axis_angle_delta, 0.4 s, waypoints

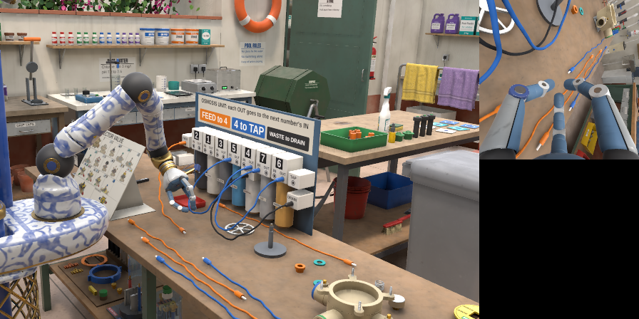R 450 -163 121, 5 -79 -61, -85 -35 39, 18, tips 0 -17 147, 15 9 146, -15 8 147. Base. Camera -475 -1553 741, 61 75 -26, 78 -62 4

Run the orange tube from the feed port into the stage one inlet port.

position: 1.7 8.7 -7.5; rotation: 0.05 0.02 -1.00 13.6; gripper: 1.9; thumb: 0.0 0.0 0.0; index: 0.0 0.0 0.0; middle: 0.0 0.1 0.0
base: 0.0 0.0 0.0
